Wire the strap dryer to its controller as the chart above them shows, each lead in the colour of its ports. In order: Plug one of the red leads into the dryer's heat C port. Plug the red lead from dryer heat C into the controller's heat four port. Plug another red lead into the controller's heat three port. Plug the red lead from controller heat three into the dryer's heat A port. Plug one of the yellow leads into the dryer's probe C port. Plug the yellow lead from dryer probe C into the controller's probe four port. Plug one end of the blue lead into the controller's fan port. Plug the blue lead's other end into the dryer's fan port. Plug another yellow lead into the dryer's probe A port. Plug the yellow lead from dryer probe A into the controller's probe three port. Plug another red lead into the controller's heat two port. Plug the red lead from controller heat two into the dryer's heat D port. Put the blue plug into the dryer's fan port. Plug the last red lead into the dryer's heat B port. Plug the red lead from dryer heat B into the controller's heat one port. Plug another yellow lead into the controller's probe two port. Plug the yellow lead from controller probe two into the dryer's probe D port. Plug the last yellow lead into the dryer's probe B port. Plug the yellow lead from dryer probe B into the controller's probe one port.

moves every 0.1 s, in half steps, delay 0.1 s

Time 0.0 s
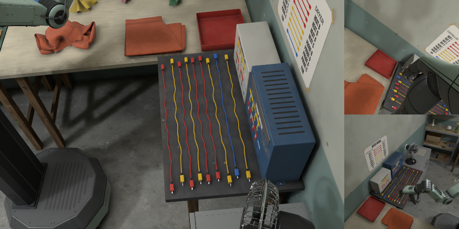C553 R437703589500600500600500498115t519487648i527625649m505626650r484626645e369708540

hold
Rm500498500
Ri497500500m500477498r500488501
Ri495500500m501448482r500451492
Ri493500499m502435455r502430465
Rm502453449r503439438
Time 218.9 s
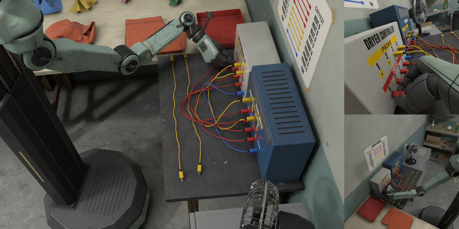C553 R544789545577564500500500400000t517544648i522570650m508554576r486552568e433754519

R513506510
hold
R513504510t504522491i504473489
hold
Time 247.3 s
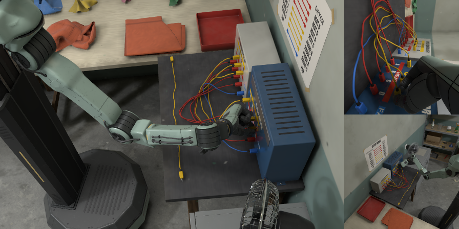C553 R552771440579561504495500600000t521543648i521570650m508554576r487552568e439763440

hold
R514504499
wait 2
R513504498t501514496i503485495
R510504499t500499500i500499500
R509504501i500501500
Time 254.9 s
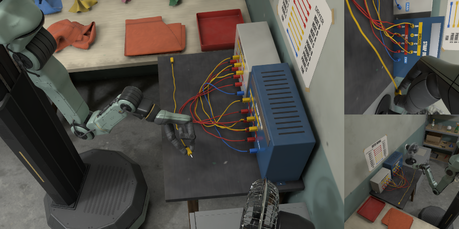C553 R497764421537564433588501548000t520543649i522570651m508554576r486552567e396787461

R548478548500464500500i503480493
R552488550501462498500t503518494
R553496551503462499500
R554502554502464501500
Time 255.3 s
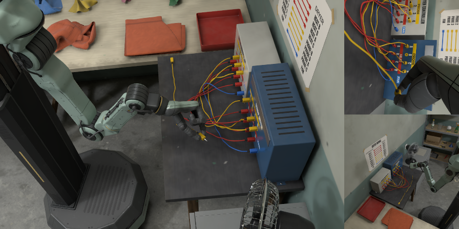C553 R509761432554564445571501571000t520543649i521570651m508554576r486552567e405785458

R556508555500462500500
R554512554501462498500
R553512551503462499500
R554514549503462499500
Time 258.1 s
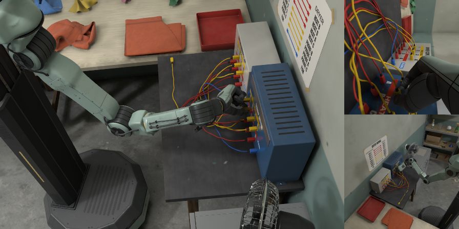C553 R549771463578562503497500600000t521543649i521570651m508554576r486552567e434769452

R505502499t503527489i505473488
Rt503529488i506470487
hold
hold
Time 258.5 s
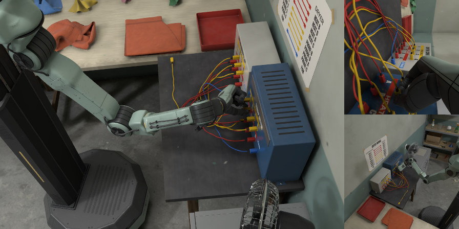C553 R549771463578562503497500600000t521544649i521570651m508554576r486552567e434769451

R507502500501500498500
R510502499500500496500
R513502498
R515502498
R514502499
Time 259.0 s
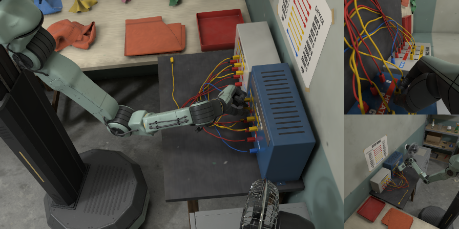C553 R549771463579561503496500600000t521544649i521570651m508554576r486552567e434769451

hold
hold
R515504498500500496500
R518504497
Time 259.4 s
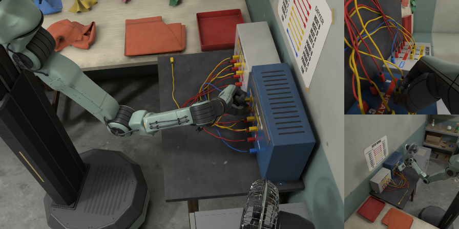C553 R550771463580560503496500600000t521544649i521570651m508554576r486552567e434769451

R520504498500502496500
R523504497
hold
R515504498
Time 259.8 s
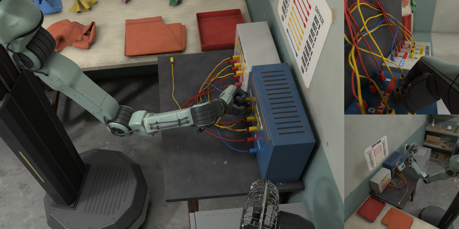C553 R551771463580559503496499600000t521544648i521570651m508554576r486552567e434769451

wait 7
R514504499t501515495i503484494
R512504500t501500500i500499500
R509504501t500499500i500501500
R507504500
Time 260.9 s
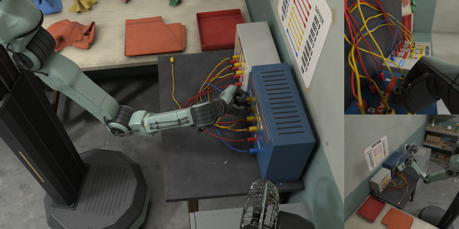C553 R551771463581559503497499600001t522542649i521571651m508554576r486552567e434769452

R502502501t499500500i500501500
R497500501
R486494501t500496499i499505499m500500501r500500501
R471486501499500502500t499495499i499505499m500500502r500498505
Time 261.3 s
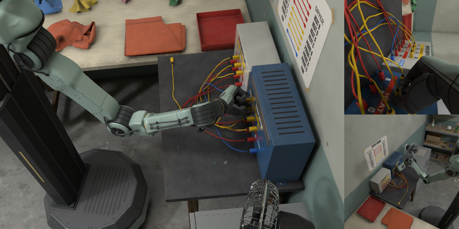C553 R551771463581559503497499600004t521540649i521572651m508554576r486552567e434770452

R460476504499506509500t499495499i500503499m500499508r500499506
R454472510500514516500t499498500i500501500m500499505r500499506
R456474518501520522500t499500500m499499509r501499506
R458476526502524527500m499500506r501498505
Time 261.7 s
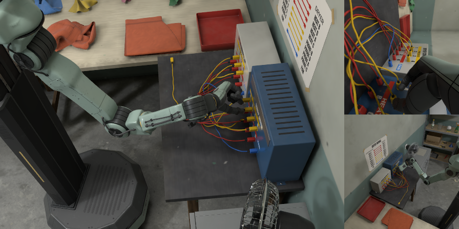C553 R541767464576565497504500600010t520536648i521576650m509553582r486551574e431772454

R462478533503524530500i500499500m500500506r501498504
R467482536504524528500
R469486540506524529500m500500502r500499502
R470490545507524527500
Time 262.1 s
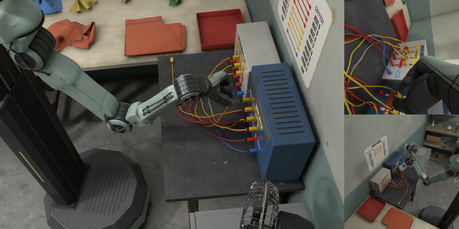C553 R533763470561578487520500598009t520536648i521576650m508552588r487549579e432772458

R472492551509524528500
R474496554510524527500
R474500554511524525500
R473504556512524526500
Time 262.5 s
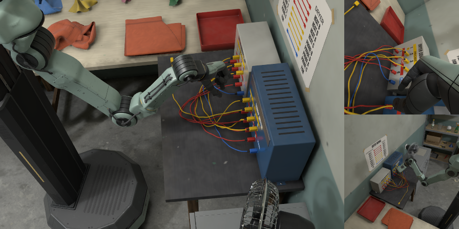C553 R525762482538591483541500591009t520536648i521576650m508552589r487548580e436769466

R473506561512524526500
R473510561513524524500
R472512562516524524500
R470514561517524522500
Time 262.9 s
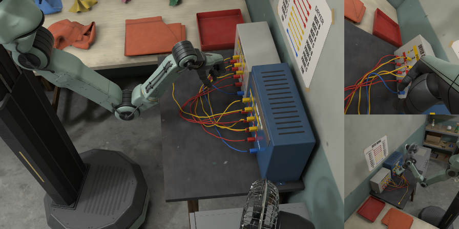C553 R518764496516598487557501582009t520536648i521575650m508552589r487548580e437769472

R468518560518524520500
R467520562520524521500
R466522561520524521500
R464524560521524520500
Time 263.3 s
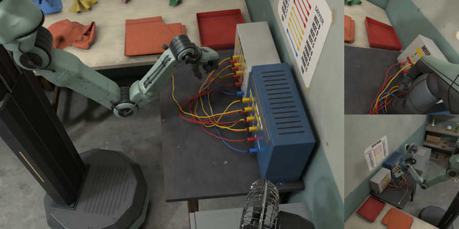C553 R511768508500600498570501571009t520536648i521575650m508552589r487548580e434771476

R462526559522524518500
R461526556523524516500
R461528553524524514500
R460530551524524514500
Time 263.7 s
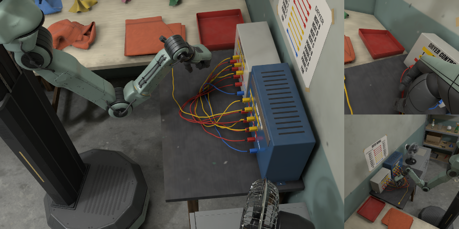C553 R501774524486597518583502555009t520536648i521575650m508552589r487548580e423777479

R458530547524524514500
R457532544525524513500
R459532541526524511500
R461530537527524509500
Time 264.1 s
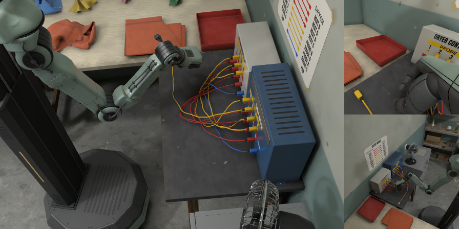C553 R492781535481590539592502539009t520536648i521575650m508552589r487548580e409783478

R462530533527524509500
R464530529525524508500
R468528523526524507500
R471526517527524505500
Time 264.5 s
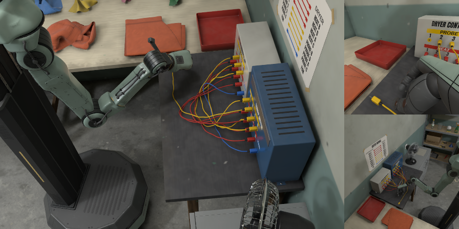C553 R484786542484581556597503524009t520536648i521575650m508552589r487548580e396787475

R479522511524522503500
R484516507518516501500
R490514505512510500500
R493512503507506500500
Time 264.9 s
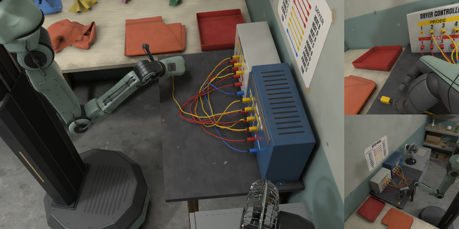C553 R479791546492569572600503508009t520536648i521575650m508552589r487548580e380789470

R497508501
hold
hold
hold
R499502513
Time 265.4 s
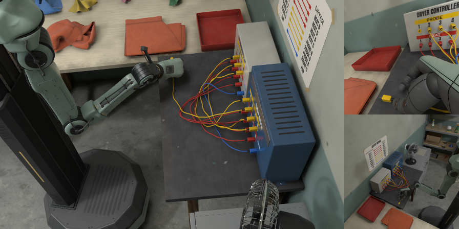C553 R479792547494567574600503506009t520536648i521575650m508552589r487548580e379789469

R497504528
R495510539500498500500
R496516542
R498520531500498500500
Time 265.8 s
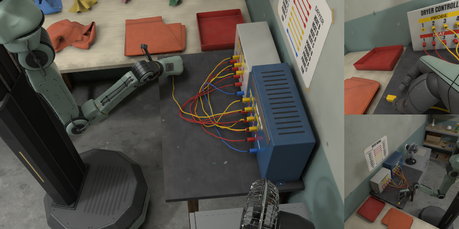C553 R478794553493567574600503507009t520536648i521575650m508552589r487548580e380789470

R499520518
R499518506
R499514502
hold
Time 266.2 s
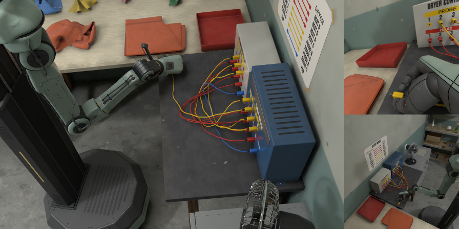C553 R478797557493567574600503508009t520536648i521575650m508552589r487548580e380789470

Rt499504499i500496499r500501499
Rt500510498i501489497m500500497r500500497
Rt500516496i502484495m500500496r500500496
Rt500514496i502487496
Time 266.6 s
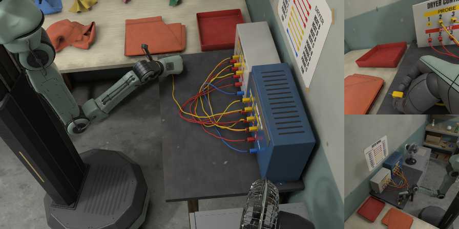C553 R478798557493567574600502508004t521539648i522572649m508552589r487549579e380789470

Rt500514496i502488496m500500496r500500496
Rm500500496
Ri502488496m500500496r500500497
Rt499514496i502487496m500500496r500501497
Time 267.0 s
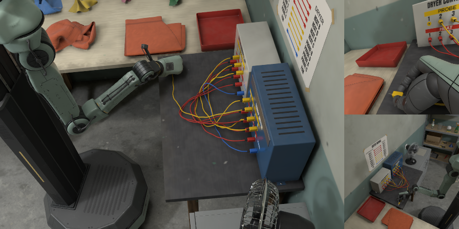C553 R478798557492567574600503508001t522541648i522569649m508553583r487548574e380789470

hold
R502502501m500500496r500501497
R502494501
R503482499500504500500m500501497r500501497
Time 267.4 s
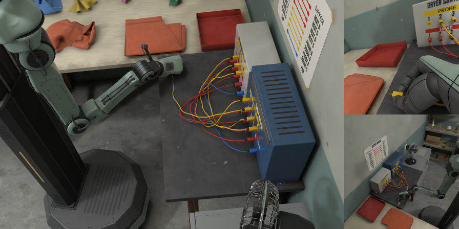C553 R478798557492567574600503508001t521541648i522569649m508553579r487549570e380789470

R507474500500514500500t501512496i502489496m500501498
R511474497500524500500t501506498i501494498m500501498r500501498
R518472494498530499500t501505499i501495499r499502499
R523474493498534499500t501507498i501493498
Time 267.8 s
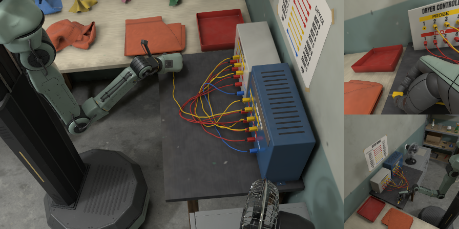C553 R480793556500567574600503497001t520541648i522570649m508554576r487550568e381789471

R532478494500536500500t501509498i501491497
R537482492500536500500t501511497i501489496
R541482490499536497500t502513496i502487495
R545484487499536497500t502514495i502486495
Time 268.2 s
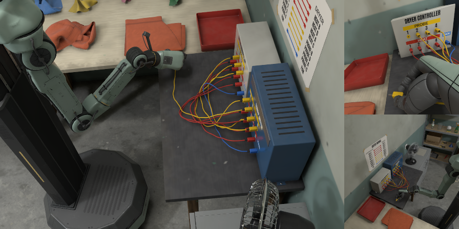C553 R489787554523567571595502467001t520541648i522569649m508554575r486552567e385789475

R547484488500536500500
R551484489500536500500t502515495i503485495
R553484490498534499500
R554482488498534499500
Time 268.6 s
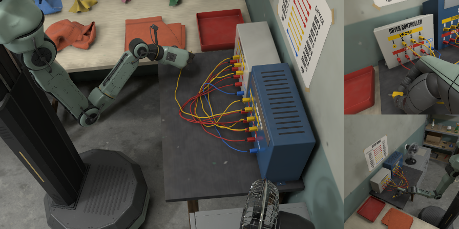C553 R499784552539567563584502446001t520542648i522569649m508554575r486552567e390787480

R552478487498536499500
R551478489498536499500
R553478490498536499500
R553478490497536501500
